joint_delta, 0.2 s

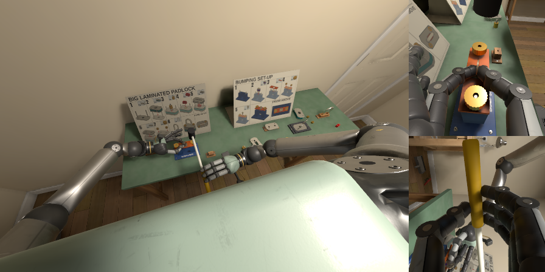R joints 33 68 -89 116 -11 42 21, 268 -71 1027, -12 99 -7, -10 6 99, 12, tips 0 -16 144, 23 13 146, 0 14 147, -23 13 146. L joints 29 35 -51 82 -49 24 106, 484 -2 952, 1 -95 -31, -100 0 -3, 0, tips 0 8 144, 23 -77 146, 0 -6 146, -23 -77 145. Torso joints 889. Base. Head -16 58. Camera 120 -20 1600, 50 -15 -85, -28 -96 0

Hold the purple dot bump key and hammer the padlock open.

R503538502476484562484488t500522489i500489496m500488495r500491497 L500500500500500500500500t500490495i500500500m500513494r500500500 B500500500 E501500
